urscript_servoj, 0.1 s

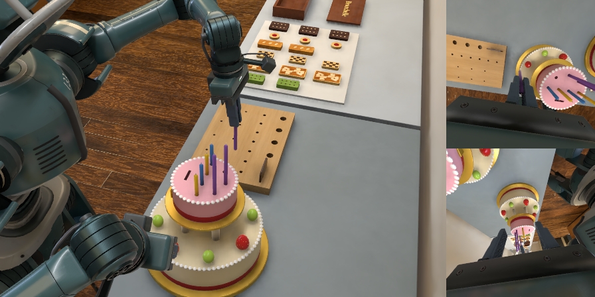R joints 89 73 -64 112 -53 86 -45, 379 -228 1193, 0 62 -79, -100 0 0, 60. L joints 106 47 -86 110 -81 96 -125, 440 179 1148, 14 -2 -99, -15 -99 0, 7. Torso joints 457. Base. Camera 586 -682 1822, -15 74 -66, 98 20 0
servoj([1.5480, 1.2761, -1.1241, 1.9540, -0.9212, 1.5063, -0.7787]) # right
rq_move(116) # right
servoj([1.8455, 0.8177, -1.5067, 1.9183, -1.4199, 1.6709, -2.1777]) # left
rq_move(239) # left
set_torso([0.457])
set_base([0.000, 0.000, 0.0000])

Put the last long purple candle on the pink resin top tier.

servoj([1.5475, 1.2769, -1.1242, 1.9537, -0.9208, 1.5058, -0.7801]) # right
servoj([1.8843, 0.6801, -1.4651, 1.8520, -1.3684, 1.7095, -2.1672]) # left
rq_move(245) # left
set_base([0.000, 0.000, -0.0002])
